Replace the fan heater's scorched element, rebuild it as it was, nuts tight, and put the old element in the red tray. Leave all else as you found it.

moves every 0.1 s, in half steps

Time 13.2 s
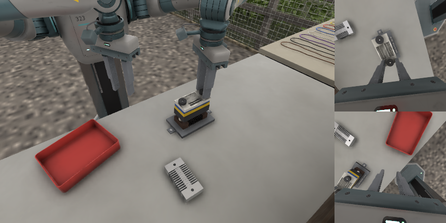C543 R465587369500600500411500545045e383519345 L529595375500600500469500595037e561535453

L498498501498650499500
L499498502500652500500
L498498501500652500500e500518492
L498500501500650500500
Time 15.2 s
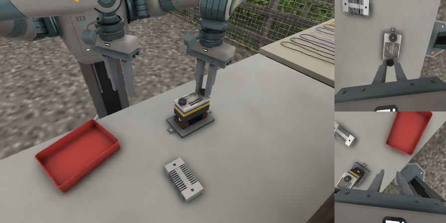C543 R465587369500600500411500545045e383519345 L529595374500600500420500560025e561533454

L497496503500348500500
L497496503500348500500e492476500
L497496503500346500500
L497496503500346500500
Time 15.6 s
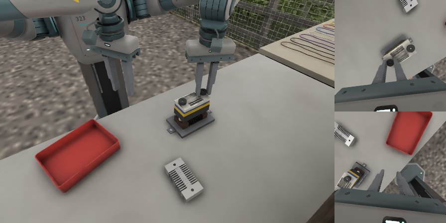C543 R465587369500600500411500545045e383519345 L529595374500600500402500481025e560529454

L497496503500346500500e488474497
L497496503500346500500
L497496503500346500500
L497496503500346500500e488474497
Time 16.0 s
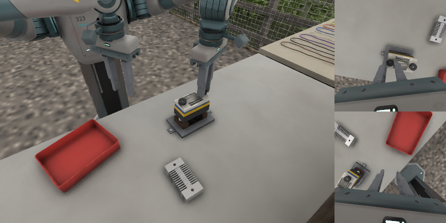C543 R465587369500600500411500545045e383519345 L529595374501600500448500414025e558525455

L495496503500346500500
L495496503500348500500e486470498
L496496501498348499500
L496496501498348499500e484466500
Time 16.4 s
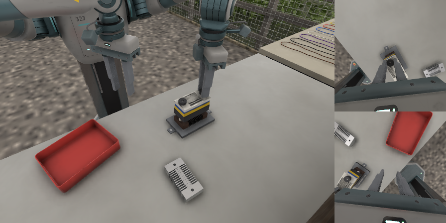C543 R465587369500600500411500545045e383519345 L529595375500600501529501404025e556520455

L496496501498354499500
L496496501498392499500
hold
hold
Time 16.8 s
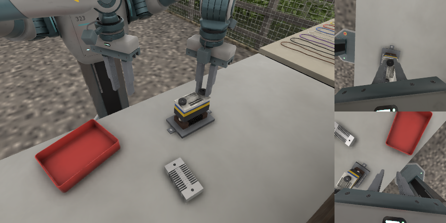C543 R465587369500600500411500545045e383519345 L529595375500600501581501441025e555516455

hold
L498496501500498500500
hold
hold
hold
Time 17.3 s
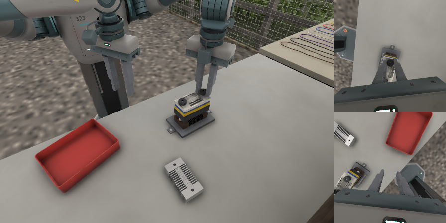C543 R465587369500600500411500545045e383519345 L529595375500600501583501444025e555516455

L496496501500506500512
L496496501500518500500
L498496501500556500500
L498498501500596500500e510526494
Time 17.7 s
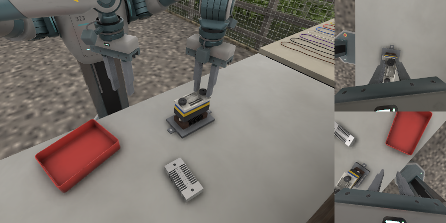C543 R465587369500600500411500545045e383519345 L529595375500600501573501432037e555516455

L499498502498628499500
L499500502500644500500e512530495
L499500502500648500500
L498498501500650500500
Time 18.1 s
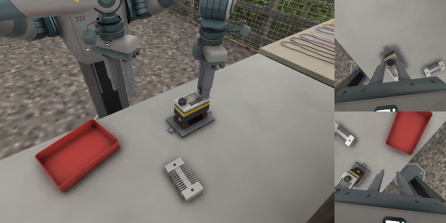C543 R465587369500600500411500545045e383519345 L529595375500600500506500400037e557521455

L498498501500650500500e508532492
L498498501500652500500
L498498501500652500500
L498498501500652500500e506526491
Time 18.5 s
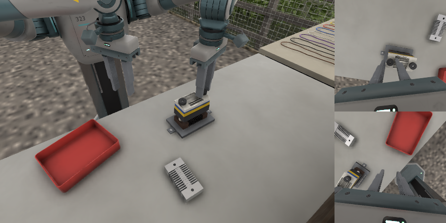C543 R465587369500600500411500545045e383519345 L529595375500600500430500428037e559526455

L499498502500650500500
L498498501500650500500
L498498501500650500500e506528493
L498498501498650499500
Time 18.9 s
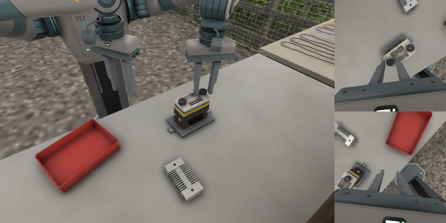C543 R465587369500600500411500545045e383519345 L529595375500600500400500502037e560530454

L498498501498652499500e503520495
L498498501500652500500
L498498499501652498500
L498498499501650498500e501522490
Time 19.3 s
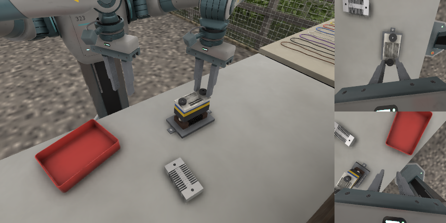C543 R465587369500600500411500545045e383519345 L529595375500600500434500575037e561533454

L498500501500650500500
L499498502500650500500e502518494
L499498502500652500500
L499498502498652499500
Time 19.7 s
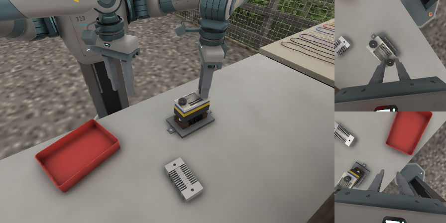C543 R465587369500600500411500545045e383519345 L529595375500600500499500600037e561536453

L498498501500652500500e502518494
L498498501500650500500
L498498501500650500500
L498498501500644500500e500518492
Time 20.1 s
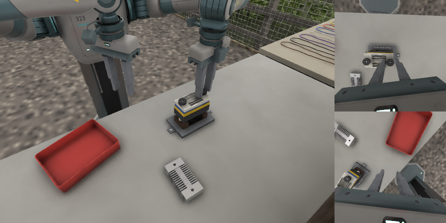C543 R465587369500600500411500545045e383519345 L529595375500600500579500561037e562539452

L498498501500608500500
L498498501500560500476
L498498501500484500500
L498498501500420500500e498494499
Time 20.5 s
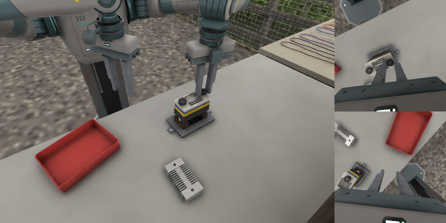C543 R465587369500600500411500545045e383519345 L529595375500600500593500537026e562540452

L498498501500374500500
L498498501500356500500e497482503
L498498501500350500500
L498498501500348500500
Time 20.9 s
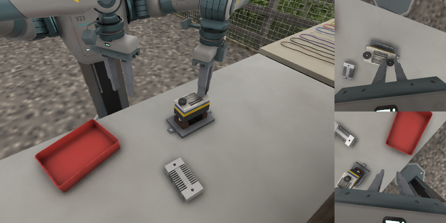C543 R465587369500600500411500545045e383519345 L529595375500600500542500591026e562538453

L498496501500346500500e496482501
L498496501500346500500
L498496501500346500500
L498496501500346500500e494482498
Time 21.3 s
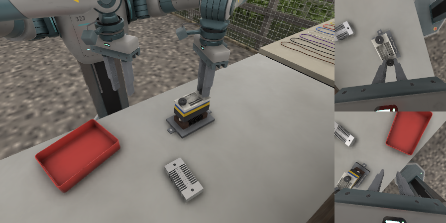C543 R465587369500600500411500545045e383519345 L529595375500600500461500592026e561535453

L498496501500346500500
L498496501500346500500
L498496501500348500500e492478498
L498496501500348500500
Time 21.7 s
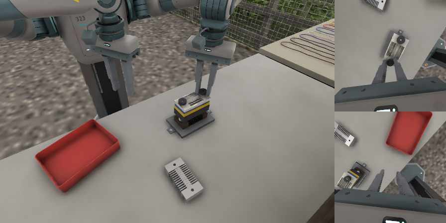C543 R465587369500600500411500545045e383519345 L529595374500600500405500532026e561532454

L497496503500348500500
L497496503500346500500e490476497
L497496503500346500500
L497496503500346500500
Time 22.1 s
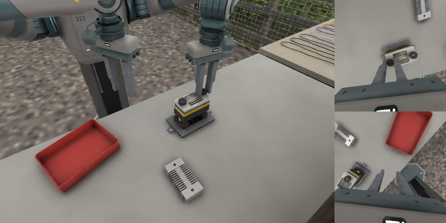C543 R465587369500600500411500545045e383519345 L529595374500600500412500452026e560528455

L497496503500346500500e489474495
L497496503500346500500
L497496503500346500500e486470496
L497496503500348500500
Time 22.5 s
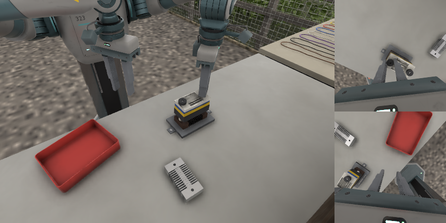C543 R465587369500600500411500545045e383519345 L529595375500600500477500403026e558524455

L496496501500348500500e485472496
L496496501500348500500
L496496501500346500500e483468495
L496496501500354500500
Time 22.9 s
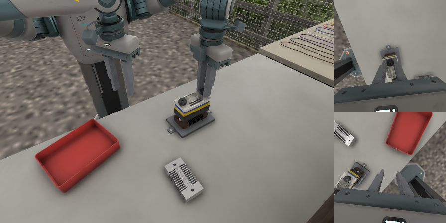C543 R465587369500600500411500545045e383519345 L529595375500600500557500418026e556519455

L498496501500392500500
hold
hold
L498496501500492500500
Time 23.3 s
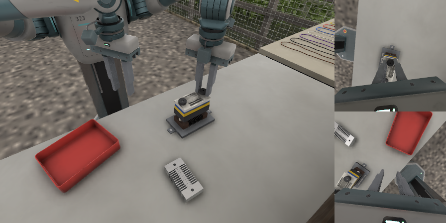C543 R465587369500600500411500545045e383519345 L529595375500600500582500443026e555516455

hold
hold
hold
L496496501500506500511
L496496501500518500500
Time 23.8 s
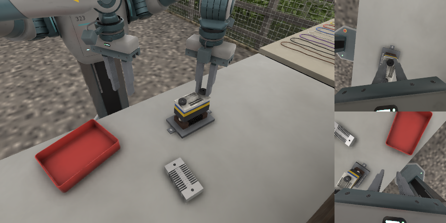C543 R465587369500600500411500545045e383519345 L529595375500600500583500444026e555516455

L498498501500556500500e503514495
L499500502500596500500
L499500502500628500500
L499500502500644500500e512534493
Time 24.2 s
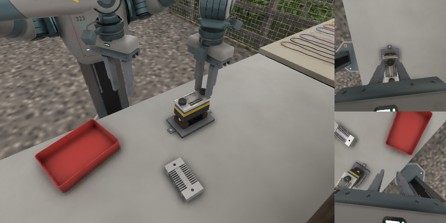C543 R465587369500600500411500545045e383519345 L529594374500600500561500421037e556518455

L499498502500648500500
L498498501500650500500
L498498501500650500500e508530492
L498498501500652500500
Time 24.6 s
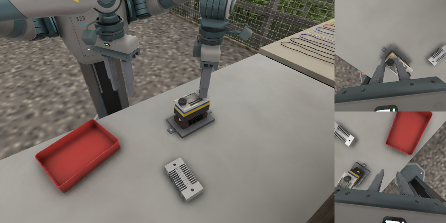C543 R465587369500600500411500545045e383519345 L529594375500600500475500403037e558524455

L498498501500652500500
L498498501500652500500e506528491
L498500501501650498500
L498498501501650498500
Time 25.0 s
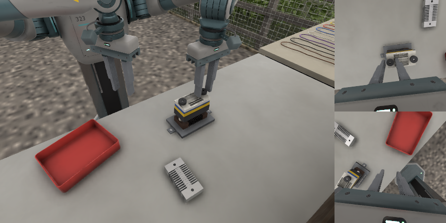C543 R465587369500600500411500545045e383519345 L529595375500600500417500444037e559528454

L498498501501650498500e505524491
L499498502500652500500
L499498502500652500500
L499500502500652500500e504524493
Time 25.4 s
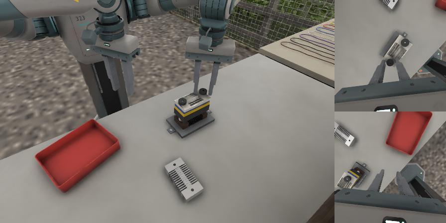C543 R465587369500600500411500545045e383519345 L529595375500600500405500533037e561532454

L498498501500650500500
L498500501500650500500
L496498501500650500500e500518492
L498498501500650500500
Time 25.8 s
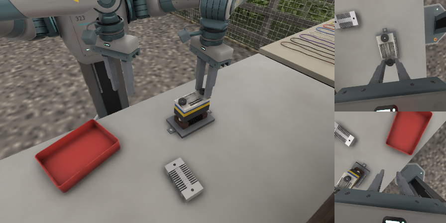C543 R465587369500600500411500545045e383519345 L529595375499600500459500591037e561535453

L498498501498652499500
L498498501498652499500e502518494
L498498501498652499500
L498498501500650500500
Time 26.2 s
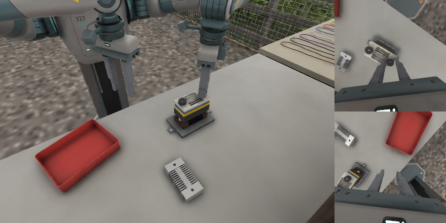C543 R465587369500600500411500545045e383519345 L529595375499600500540500592037e562537453

L498500501501650498500e500520492
L498498501500644500500
L498498501500608500500
L498498501500560500476
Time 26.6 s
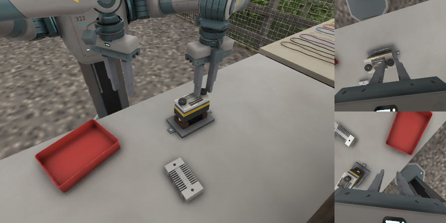C543 R465587369500600500411500545045e383519345 L529595375500600500592500538037e562540452

L499498502500484500500
L498498501500420500500e498492499
L498498501500376500500
L498498501498356499500e497478503
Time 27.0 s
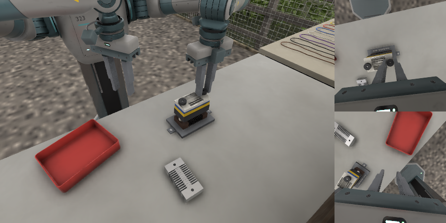C543 R465587369500600500411500545045e383519345 L529595375500600500581500559026e562540452

L498498501500348500500
L498498501500346500500
L498498501500346500500
L498498501500348500500e496482501
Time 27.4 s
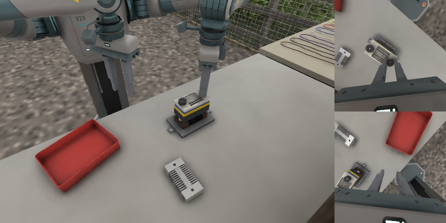C543 R465587369500600500411500545045e383519345 L529595375500600500511500599026e562537453

L498498501500348500500
L498498501500346500500
L498498501500346500500e494478500
L498498501500346500500
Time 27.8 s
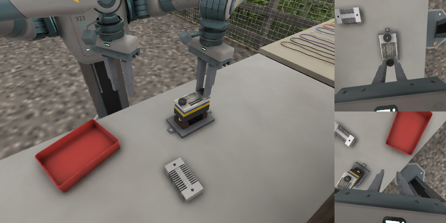C543 R465587369500600500411500545045e383519345 L529595374500600500434500575026e561534454

L498496501500346500500
L497496503500346500500
L497496503500346500500e492480498
L497496503500348500500
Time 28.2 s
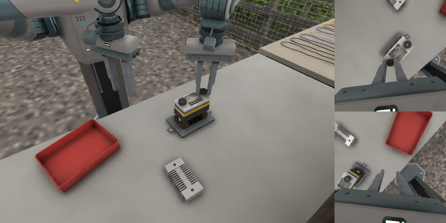C543 R465587369500600500411500545045e383519345 L529595374500600500400500501026e560530454

L497496503500348500500e490474497
L497496503500348500500
L497496503500346500500e488474497
L497496503500346500500
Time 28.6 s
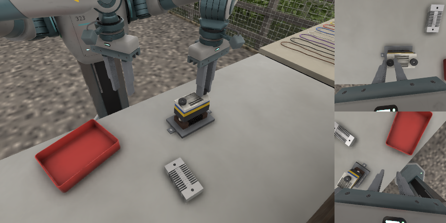C543 R465587369500600500411500545045e383519345 L529595374500600500424500435026e559526455

L497496503500346500500e486472496
L495496503500346500500
L495496503500346500500e486472496
L495496503500346500500
